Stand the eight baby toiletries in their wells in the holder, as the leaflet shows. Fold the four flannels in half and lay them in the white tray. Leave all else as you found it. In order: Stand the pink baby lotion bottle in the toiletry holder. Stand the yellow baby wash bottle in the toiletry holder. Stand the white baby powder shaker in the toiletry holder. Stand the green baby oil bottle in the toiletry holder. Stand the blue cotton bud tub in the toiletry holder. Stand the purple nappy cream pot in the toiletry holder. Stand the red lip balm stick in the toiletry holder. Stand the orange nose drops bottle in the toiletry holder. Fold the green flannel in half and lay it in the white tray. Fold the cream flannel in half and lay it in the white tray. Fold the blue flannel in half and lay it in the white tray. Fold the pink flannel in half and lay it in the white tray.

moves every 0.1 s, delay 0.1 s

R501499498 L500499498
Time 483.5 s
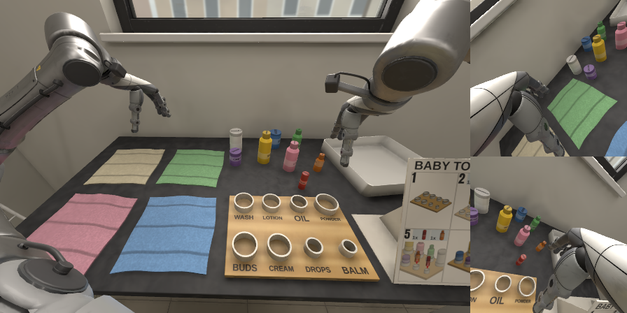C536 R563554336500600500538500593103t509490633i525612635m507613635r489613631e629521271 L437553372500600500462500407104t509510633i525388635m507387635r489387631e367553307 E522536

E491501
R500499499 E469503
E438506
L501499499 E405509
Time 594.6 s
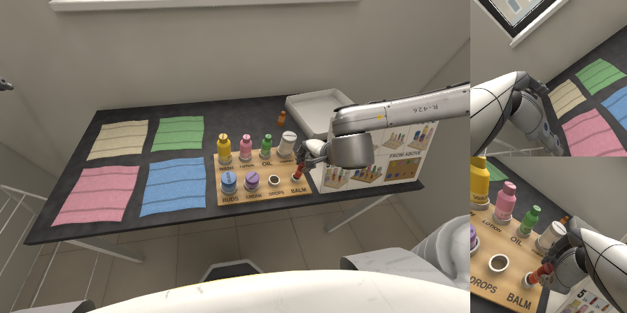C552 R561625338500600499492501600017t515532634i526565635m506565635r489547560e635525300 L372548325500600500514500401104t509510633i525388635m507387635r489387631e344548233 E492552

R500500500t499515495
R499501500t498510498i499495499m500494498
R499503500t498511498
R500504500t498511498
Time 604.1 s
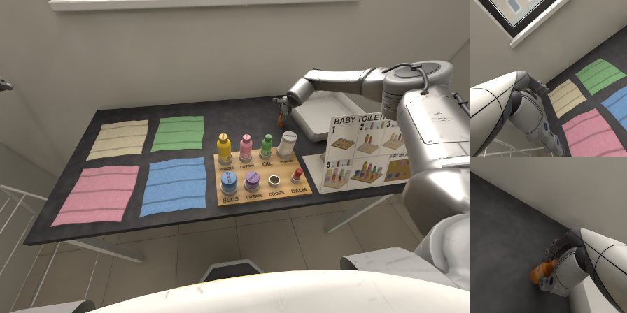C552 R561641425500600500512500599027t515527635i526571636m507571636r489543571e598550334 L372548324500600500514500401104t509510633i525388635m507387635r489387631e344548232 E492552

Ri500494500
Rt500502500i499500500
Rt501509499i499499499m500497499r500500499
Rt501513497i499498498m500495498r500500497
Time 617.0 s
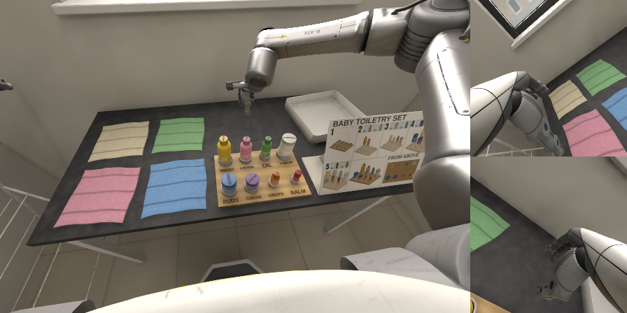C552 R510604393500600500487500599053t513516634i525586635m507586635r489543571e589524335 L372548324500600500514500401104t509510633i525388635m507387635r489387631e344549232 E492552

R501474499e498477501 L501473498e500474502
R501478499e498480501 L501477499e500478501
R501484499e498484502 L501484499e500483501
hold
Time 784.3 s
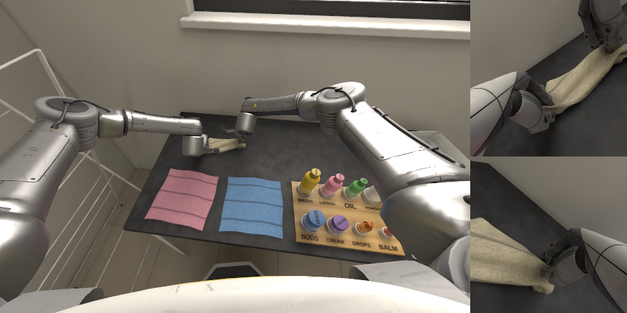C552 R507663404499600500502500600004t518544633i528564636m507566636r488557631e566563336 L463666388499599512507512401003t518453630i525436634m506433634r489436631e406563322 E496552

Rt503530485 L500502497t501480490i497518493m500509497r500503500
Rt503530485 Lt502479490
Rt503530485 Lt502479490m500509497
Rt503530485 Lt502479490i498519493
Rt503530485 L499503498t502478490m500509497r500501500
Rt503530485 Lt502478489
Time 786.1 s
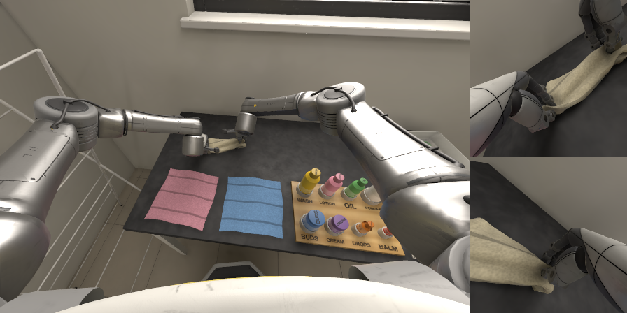C552 R507663404499600500503500600004t518544633i528564636m507566636r488557631e566563336 L463665388499599512507512401001t518453631i526436636m507435635r489441632e406563322 E496552

Rt503530485 Lt502475487
Rt503530485 Lt502475487
Rt503530485 Lt502475488
Rt503530485 Lt502475488
R500499498t503527487i493479492m499487495 Lt502477489i494518493m499511496
R500496498t502524490i494481493m499489496 L500500498t501481492i494516494m499510497
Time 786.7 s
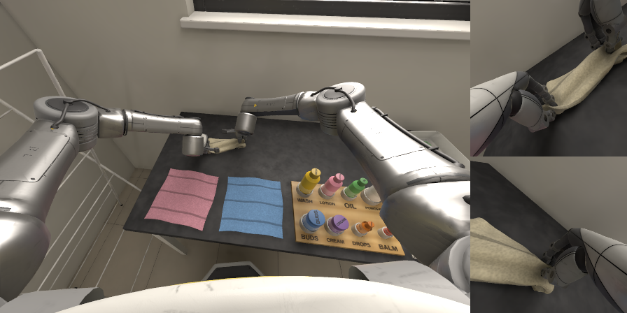C552 R507663404499600500502500600004t518544633i527564636m507565636r488557631e566563336 L463665388499599512507512401001t518453631i528438635m507435635r489442632e406563322 E496552

R500492497t502521491i495482493 L501498498499501500500t501483493i494515494m500509497r500501499
R500488496t502520492i497483494r500499500 L502494498498501500500t501485494i495514495
R499485495500500499500t502519493 L503490498498501500500t501486494m500508497r500501500
R500481493t502518493i496484494m500491496 L504487498498501500500t501487495i498514495
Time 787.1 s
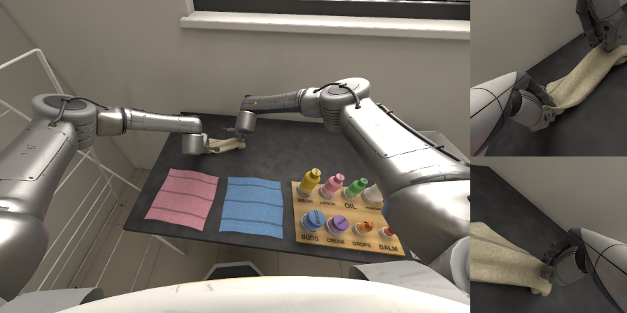C552 R506659403500600500502500600005t517543633i527564637m507565637r488556631e567560336 L464663387499599510505510401001t518454632i525437636m507436636r489443631e406561322 E496552

R501479492t502517493r500499500 L505485498498501500500t501487495m499506497
R503480491t502517493i496485494 L506484497498501499500t501487495i498513495
R505481491t501517494 L506485496498502499500t501488495
R505481490t501517494i497485495 L507485496499502500500t501488495
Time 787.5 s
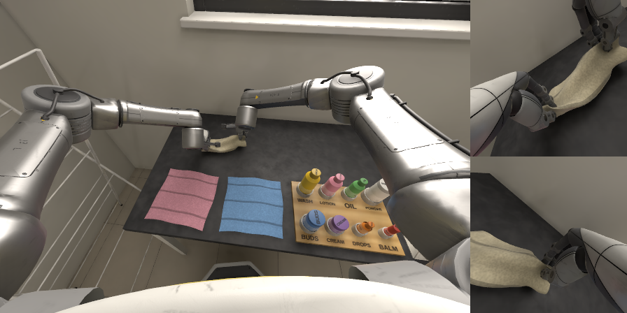C552 R508649399500600500502500600005t517542634i525564637m507564636r488555631e572553337 L466656386500600507503507400002t518455632i526437636m506436635r489443632e405556323 E496552

R506482489t501516494 L507486495499502500500t501488496
R506481489t501516494 L507486496499502500500t501488496i497512496
R507481489t501516494m499492497 L507486495498501500500t501488496
R507482488t501516494 L508487494498501500500t501488496m500506498
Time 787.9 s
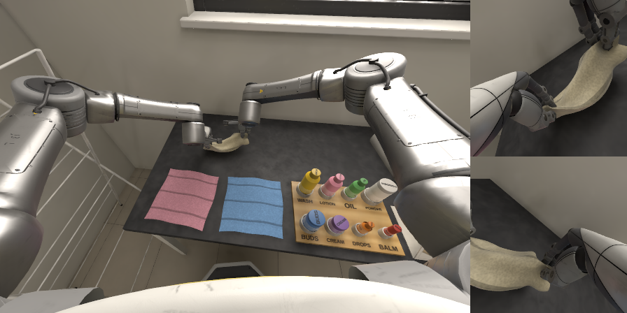C552 R510643395500600500502500600005t517542634i525564637m507564636r488555631e577546336 L469651385500600505501505400002t518455633i525437636m506437635r489443632e405551323 E496552

R506482488t501516494i498486495 L508486495499502500500t501488496
R506482489t502516494 L507486495499502500500t501488495r500501500
R506482488t502517494 L507487493t501488495i498513495
R507482488t502517494 L508487493499502500500t501488495
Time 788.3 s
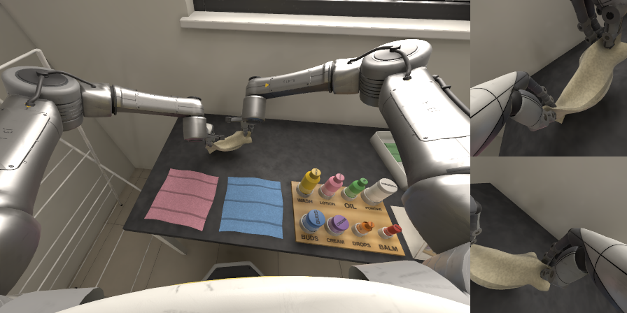C552 R513635391500600500502500600005t517542634i526564637m507564637r488555631e582540335 L472646383500600504499504400002t518455633i525437636m506437636r489444632e405547324 E496552

R507483487t502516494 L508487493t501487495
R507484486t502517494 L507488491499501500500t501487495
R506484486t502517494 L506488491498501500500t501487495
R506484485t502517494 L507488490498502500500t501487495
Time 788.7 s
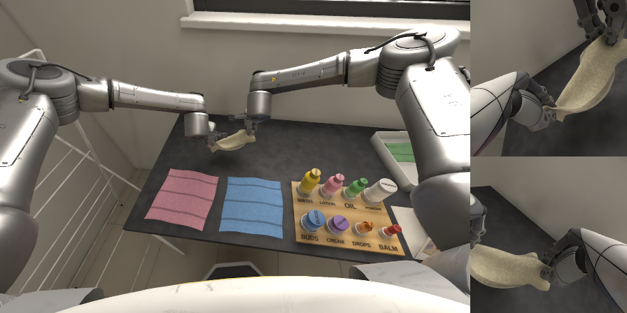C552 R516628385500600500502500600005t517542634i526564637m507564637r488555631e587534333 L475641380500600502497502400002t518455633i526438636m506437636r489444632e405544324 E496552

R506485485t502517494i497486495 L507489490t501487495
R506485485t502517494 L506490490499501500500t501487495
R506485485t502517494 L506490489499502500500t501487495
R506485485t502517494e505488496 L506489489t501487495
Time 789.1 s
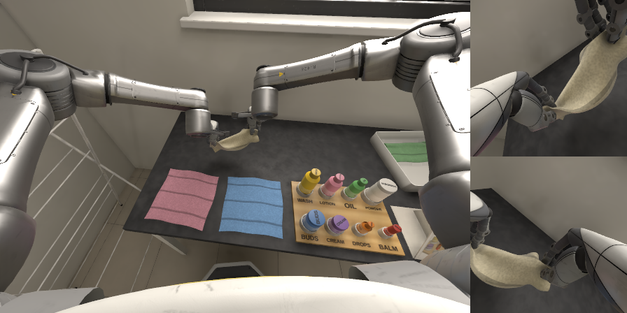C552 R518622379500600500502500600005t517542634i526564637m507564637r488555631e592529331 L478636376500600501494501400002t518455633i526438636m506437636r489444632e405541324 E496552

R506485485t502517494 L506489489499501500500t501487495
R505487486t502517494 L505491491499501500500t501487495
R504489489t502517494 L505493493t501487495
R503492493t502517494 L504495495499501500500t501487495
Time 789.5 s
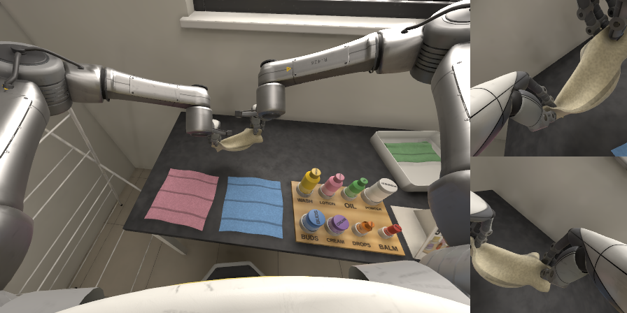C552 R521616374500600500502500600005t517542634i526564637m507564637r488555631e595524329 L480632372500600500493500400002t518455633i526438636m506437636r489444632e406538324 E496552

R502495496t502517494 L502496496t501487495
R500498497t502517494 Lt501487495
R499499498t502517494r500499500 L500499498t501487495
Rt502517494 Lt501487495
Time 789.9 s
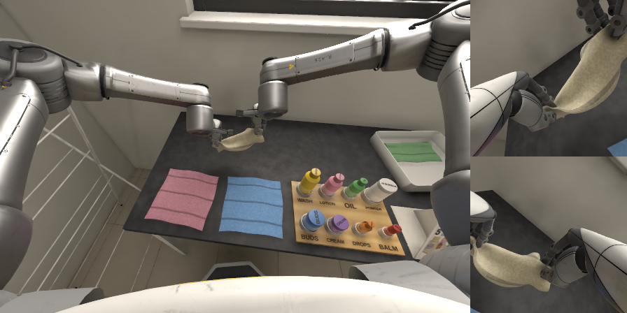C552 R521615373500600500502500600005t517542634i526564637m507564637r488555631e596523328 L481632371500600499492499400002t518455633i526438636m506437636r489444632e406537324 E496552

Rt502517494 Lt501487495
Rt502517494 Lt501487495
Rt502517494 Lt501487495
R500499499501500500500t502517494 Lt501487495
Rt502517494 Lt501487495
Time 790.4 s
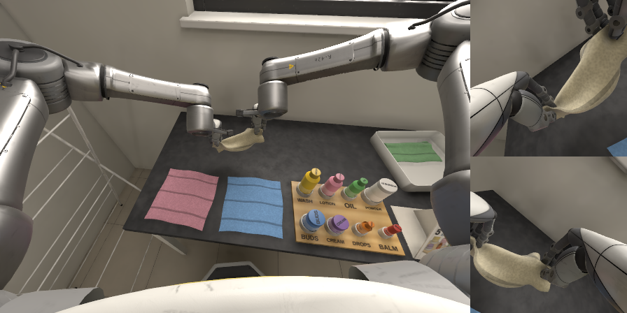C552 R521615373500600500502500600005t517542634i526564637m507564637r488555632e596523328 L481632371500600499492499400002t518455633i526438636m506437636r489444632e406537324 E496552

Rt502517494 Lt501487495
Rt502517494 Lt501487495
Rt502517494 Lt501487495
R500501501t502517494 L500500501501500500500t501487495
R500503504t502517494 L500502504t501487495
R501506507t502517494 L500504507501499500500t501487495
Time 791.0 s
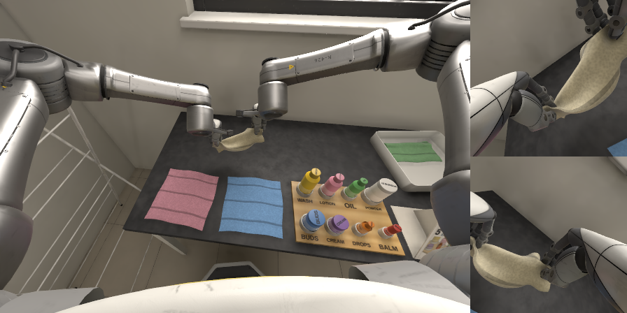C552 R521616374500600500502500600005t517542634i526564637m507564637r488555632e595524329 L481632372500600500492500400002t518455633i526438636m506437636r489444632e406538324 E496552

R502508510t502517494i497485495 L501505510502498500500t501487495
R502510513500499500500t502517494 L501506512502498500500t501487495
R502511514t502517494 L501506513502498500500t501487495
R502512515t502517494 L501507514503498500500t501487495
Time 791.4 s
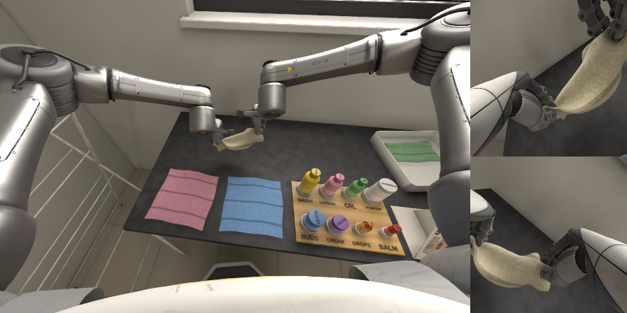C552 R522620379500600500502500600005t517542634i527563637m507564637r488555632e594528330 L481635377500600501495501400002t518455633i526438636m506437636r489444632e409541325 E496552

R501512515501499500500t502517494 L501507514503498500500t501487495
R501511515t502517494 L501507514503498500500t501487495
R502511514t502517494 L502507514503497500500t501487495
R502512514501499501500t502517494 L501508513503497500500t501487495
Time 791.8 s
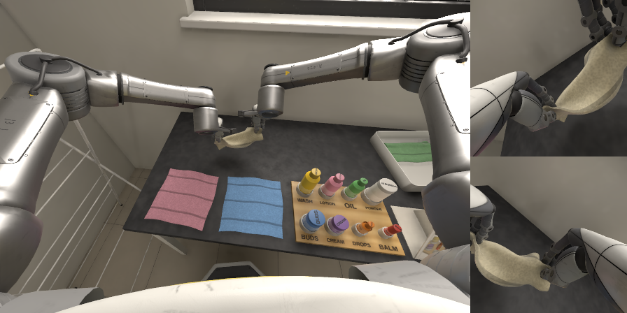C552 R523626386501600500501500600005t517542634i527563637m507564637r488555632e593532331 L482638384500600505498505400002t518455633i526438636m506437636r489444632e413545326 E496552

R501512514t502517494 L501509512503498500500t501488495
R502513513t502517494 L501511510503498500500t501488495
R502514511t502517494 L501513508503498500500t501488495
R501516510t502517494 L501514505503498500500t501487495
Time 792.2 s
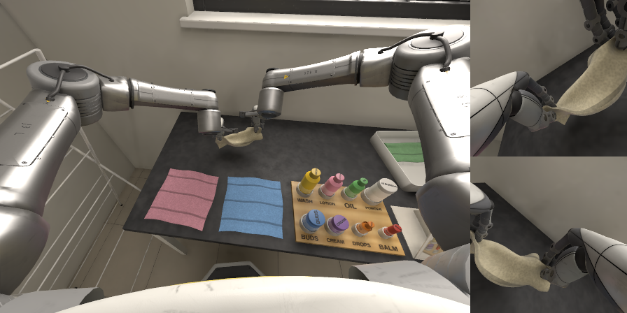C552 R524632393500600500500500600005t517542634i527563637m507564637r488555632e591537332 L483644390499600509502509400002t518455633i526438636m506437636r489444632e416549327 E496552

R502517508t502517494 L500514503503498500500t501487495
R502517507t502517494 L500514499503499500500t501487495
R501518506t502517494 L500514495t501487495
R501518504501499500500t502517494 L499514491t501487495
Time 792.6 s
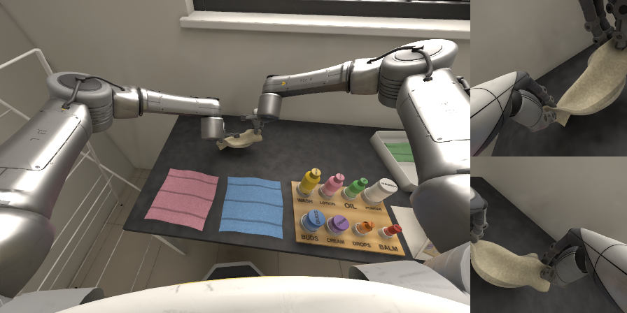C552 R524640397500600500500500600005t517542634i527563637m507564637r488555632e588543333 L483650391499599512504512401002t518455633i526438636m506437636r489444632e418555327 E496552

R500518503502499500500t502517494 L499514489t501487495
R500519501503500500500t502517494 L499513488t501487495
R499519499504500500500t502517494 L499513488t501487495
R499520497504500500500t502517494 L499514488500499500500t501487495
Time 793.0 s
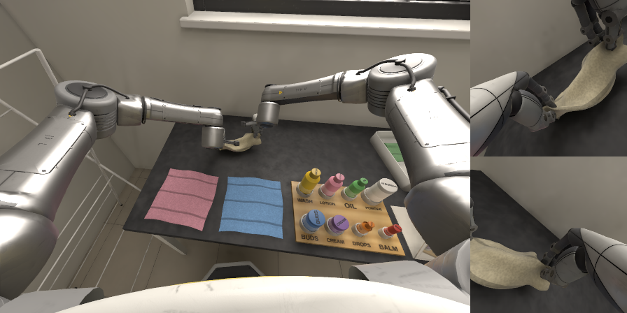C552 R525649398500600504499496600005t517542634i527563637m507564637r488555632e587549334 L483657386499599512504512401002t518455633i526438636m506437636r489444632e418559327 E496552

R499519496504500500500t502517494 L500513488t501487495
R499516495503500500500t502517494m500491496 L500511490499500500500t501487495
R499512495503500500500t502517494 L499509491t501487495
R498508496t502517494 L499506493t501487495
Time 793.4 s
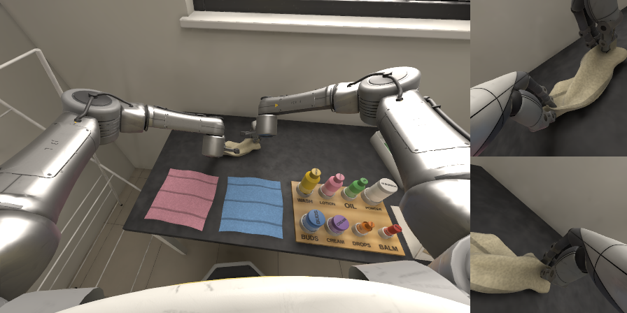C552 R524657397500600508499492600005t517542634i527564637m507564637r488555632e586555333 L483662382499599511504511401002t518455633i526438636m506437636r489444632e418562326 E496552

R498505496502500500500t502517494m499491496 L499503495t501487495
R499502497t502517494 Lt501487495
Rt502517494 Lt501487495
R500499499t502517494 Lt501487495
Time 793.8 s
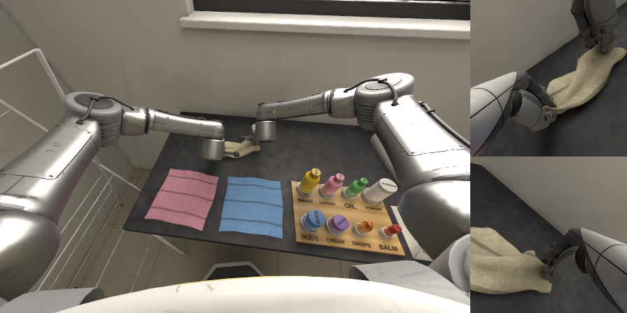C552 R524659397500600510499490600005t517543634i527564637m507564637r488555632e585557333 L483663381499599511504511401002t518455633i526438636m506437636r489444632e418563326 E496552

Rt502517494 Lt501487495
Rt502516494 Lt501487495
Rt500507497i497494497m500498498r500507501 Lt501487495
R500499500t498489500i498510499m500511499r500519501 Lt501487495
R500499501t496476500i499518499m500515498r500523500 Lt501487495
R500499501t496475500i499519499m500515499r500523499 Lt501487495
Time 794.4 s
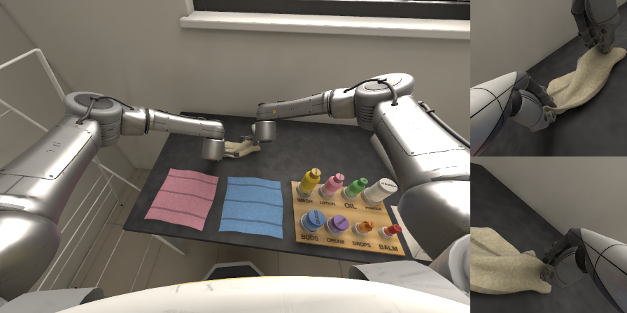C552 R524659397500600510499490600024t516532634i525573636m507573636r488572632e585557333 L483663381499599511504511401002t518455633i526438636m506437636r489444632e418563326 E496552

R499499501i500513499m500512500r500513499 Lt501487495
R499498502t499494500i500505499m500506500r500507499 Lt501487495
R500498503t500499500i500501500 Lt501487495
R500498503t500501500 Lt501487495
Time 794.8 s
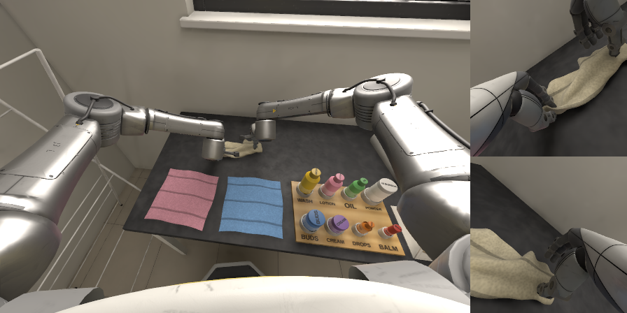C552 R524659399500600510499490600052t513516634i525585635m507584635r488585631e585557334 L483663381499599511504511401002t518455633i526438636m506437636r489444632e418563326 E496552

R500497503 Lt501487495
R500496503 Lt501487495
R500496503 Lt501487495
R500495503 Lt501487495
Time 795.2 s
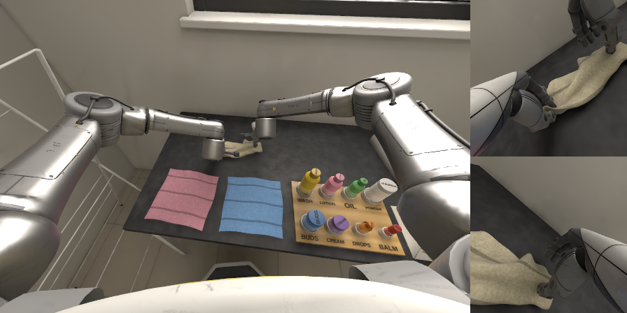C552 R524658400500600510499490600051t513517634i525585636m507584635r488585631e584556334 L483663381499599511504511401002t518455633i526438636m506437636r489444632e418563326 E496552

R500492502 Lt501487495
R500490501 Lt501487495
R499490499 Lt501487495
R500490499 Lt501487495
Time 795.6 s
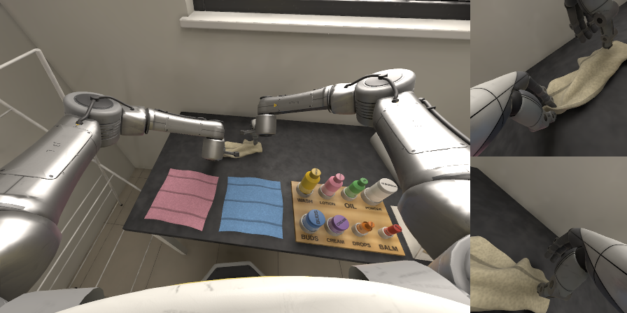C552 R524654401500600510499490600051t513517634i525585636m507584635r488585631e585554334 L483663381499599511504511401002t518455633i526438636m506437636r489444632e418563326 E496552

R501487499 Lt501487495
R504485498499500500500 Lt501487495
R512489498498500499500 Lt501487495
R520495498498500499500 Lt501487495
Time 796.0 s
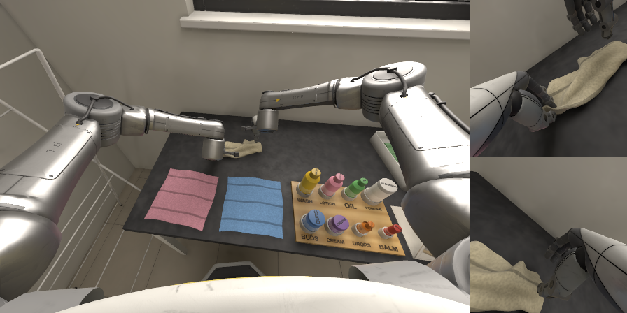C552 R527649401500600508499492600051t513517634i525585636m507584635r488585631e588550333 L483663381499599511504511401002t518455633i526438636m506437636r489444632e418563326 E496552

R524499498498500500500 Lt501487495
R526500498497500500500 Lt501487495
R526501498497500500500 Lt501487495
R526501497497500500500e512496495 Lt501487495
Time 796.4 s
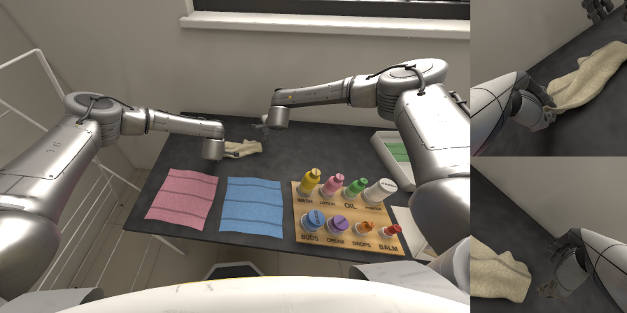C552 R539650401500600504499496600051t513517634i525585636m507584635r488585631e594548331 L483663381499599511504511401002t518455633i526438636m506437636r489444632e418563326 E496552

R526501497 Lt501487495
R525500498498500500500 Lt501487495
R522501498497500500500 Lt501487495
R518500499 Lt501487495
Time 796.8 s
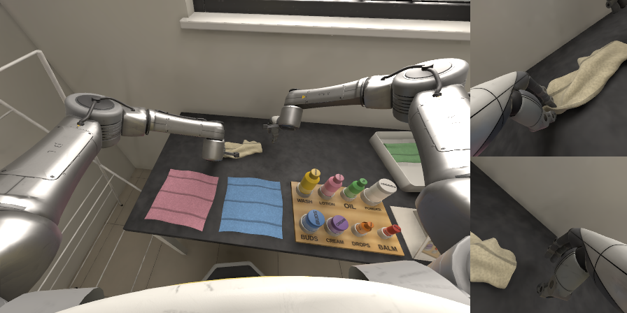C552 R549651400500600501499499600051t513517634i525585636m507584635r488585631e600547328 L483664381499599511504511401002t518455633i526438636m506437636r489444632e418564326 E496552

R513500498499500500500 Lt501487495
R508499498 Lt501487495
Lt501487495
Lt501487495
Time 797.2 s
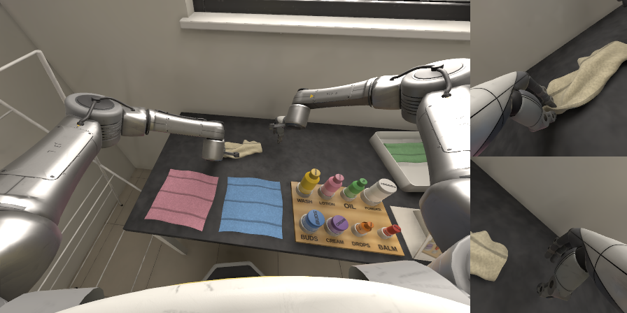C552 R553652400500600500499500600051t513517634i525585636m507584635r488585631e603547327 L483664381499599511504511401002t518455633i526438636m506437636r489444632e418564326 E496552

R499499498 Lt501487495
Lt501487495
Lt501487495
Lt501487495
Lt501487495
R498498498 Lt501487495
Lt501487495
Lt501487495
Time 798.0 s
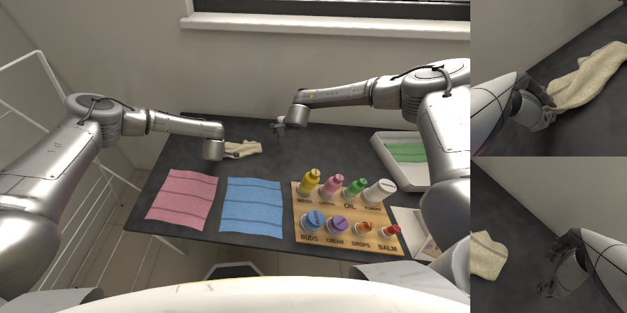C552 R552651400500600500499500600051t513517634i525585636m507584635r488585631e603547327 L483664381499599511504511401002t518455633i526438636m506437636r489444632e418564326 E496552

Lt501487495
Lt501487495
R500498498m500501500 L500498499499500500500t501487495
R500496497500501500500 L500495499499500501500t501487495
R501493495500502501500t500499500i500501500m500501500r500501500 L501491500499499502500t501487495
R501490492500502502500 L502487500499499503500t501487495
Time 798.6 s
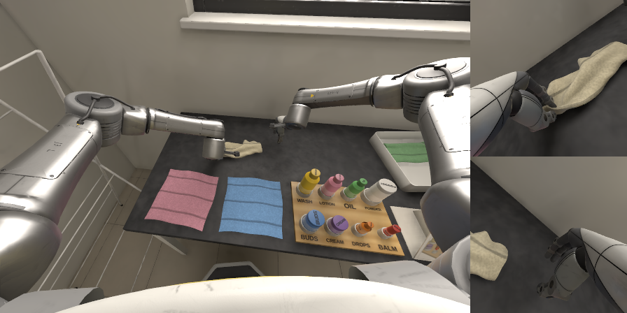C552 R553650399499600500501500600052t513517634i525585636m507585635r488586631e604546326 L483662381497599510505510401002t518455633i526438636m506437636r489444632e419562326 E496552

R502488491500503503500t500497500i500502500m500502500r500502500 L504484500499499503500t501487495
R503487490500504503500 L504482500499499504500t501487495
R502486489500504503500t500497500i500503500m500503500r500503500 L504480501499499505500t501487495
R502485489500504503500i500502500 L504479501498499505500t501487495
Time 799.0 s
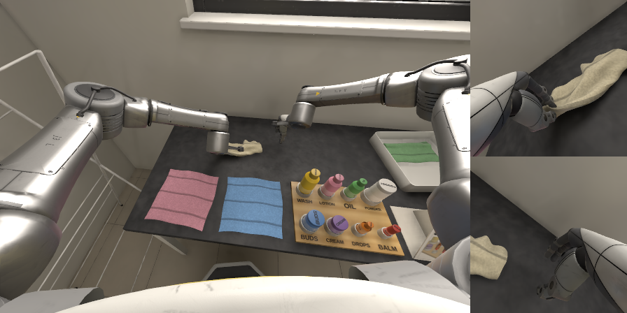C552 R554645396495600501506500600057t513514634i525587636m507587635r488588631e608542324 L484655382491599508506509401002t518455633i526438636m506437636r489444632e422557328 E496552

R503486489500504503500t500498500i500503500m500502500r500503500 L504479501498499504500t501487495
R503485489500504503500 L503480501498499505500t501487495
R502485489500504503500t500498500i500502500m500502500r500502500 L504480501498499505500t501487495
R502485489500504503500 L505480500498498505500t501487495
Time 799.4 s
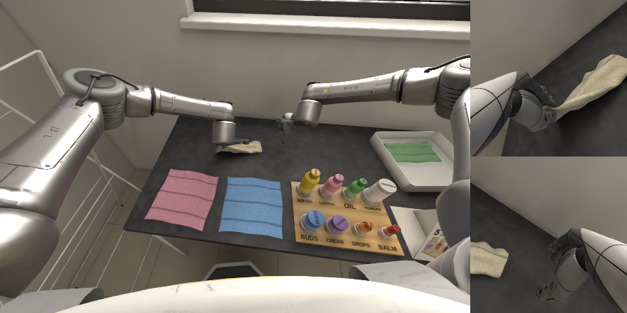C552 R555639391490600501512500599061t512512634i525590636m507590635r488591631e613539320 L486647383484599505507506400002t518455633i526438636m506437636r489444632e426550329 E496552

R502486490500504503500t500497500i500502500m500503500r500502500 L504480500498498505500t501487495
R502486489500504504500 L504480501498499505500t501487495
R502486489501504504500t500497500i500503500m500503500r500502500 L504480501499499505500t501487495
R501487489501504503500r500502500 L505480500499498506500t501487495
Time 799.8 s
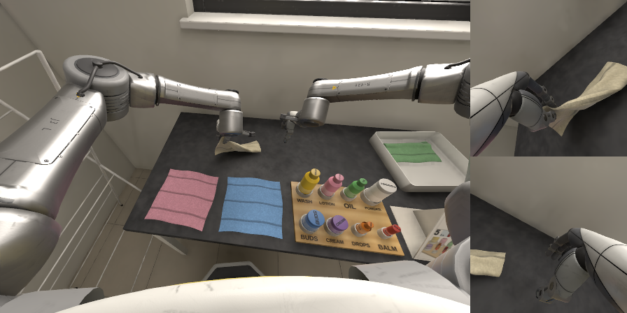C552 R556632387484599504519499598068t512509634i525593636m507593635r488593631e618536316 L488637383476597502509504400002t518455633i526438636m506437636r489444632e431545330 E496552

R499489489500504503500t500498500i500502500r500502500 L505480499498498506500t501487496
R498490489500503504500 L505480500498498506500t501487496
R497490489501503505500t500498500i500501500m500502500r500502500 L505481500498498506500t501487495
R497491489502503505500t500499500i500501500 L505481499498498506500t501487495m500506497
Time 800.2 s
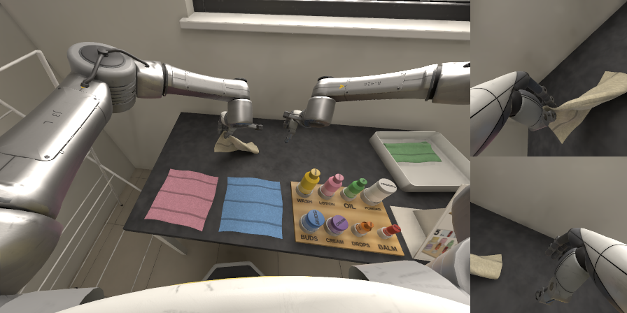C552 R556629383479598505524500597070t512508634i525594636m507594635r488595631e622534313 L490630384468595499511502401002t518455633i526438636m506437636r489444632e437540331 E496552

R496492489502503504500t500498500i500502500 L504480499498498506500t501487495
R495492489501503504500t500499500 L505480500498498506500t501487495
R495492490501503505500t500498500m499501500r501501500 L505481500498498505500t501487495
R495493489502503505500t500499500i500501500e502498497 L504480500499498505500t501487495
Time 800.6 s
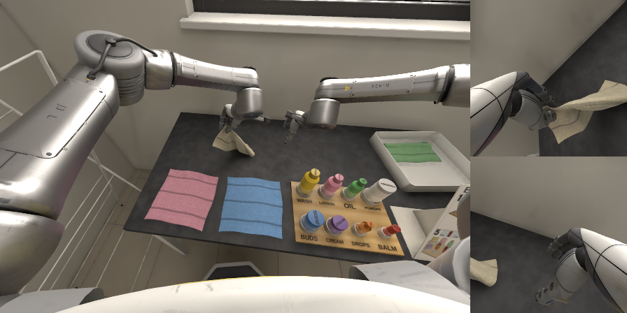C552 R554625379472595509529499596074t511506634i525596636m506596635r489596631e625534310 L492621384459591494515500401002t518455633i526438636m506437636r489444632e443536331 E496552

R495493489502503505500t500498500i500501500m500502500r500502500e502499497 L503480499499498506500t501487495
R495492489501503505500t500499500i500501500 L502480499499498505500t501487495
R495492489501503505500t500498500i500502500m500502500r500502500 L501480499499498504500t501487495
R495493489502502504500t500499500 L500481498499498504500t501487495
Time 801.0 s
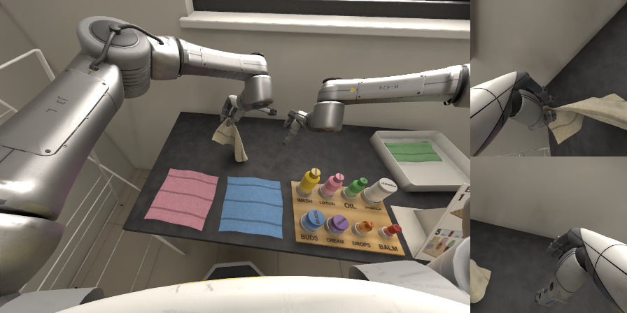C552 R552622375466593513533499594076t511505634i525597636m507598635r489598631e627533307 L493613384454588492517500402002t518455633i526438636m506437636r489444632e447531330 E496552

R495493489502502504500t500498500 L498480498499499504500t501487495
R495493489501503505500t500499500i500501500m500501500r500501500 L497480498499499504500t501487495
R494492489501503505500t500498500i500501500m500502500r500502500 L497480498499499503500t501487495
R494492489502503505500t500499500i500501500 L498480498500499503500t501487495
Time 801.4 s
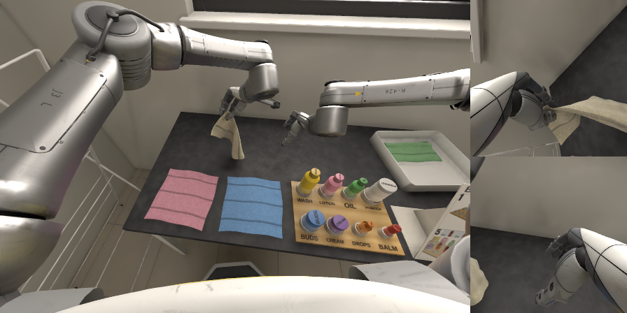C552 R549618371459590517537499593080t511503634i525599636m506599635r489600631e629533305 L492603383449585490519499402002t518455633i526438636m506437636r489444632e449526329 E496552

R495493489502503505500t500499500i500502500 L497479499500498503500t501487495
R495493489501503505500t500499500 L497480498499498503500t501487495
R495493490501503504500m500501500r500501500 L497482498499499503500t501487495
R495494491501502504500t500499500 L498484499500499503500t501487495
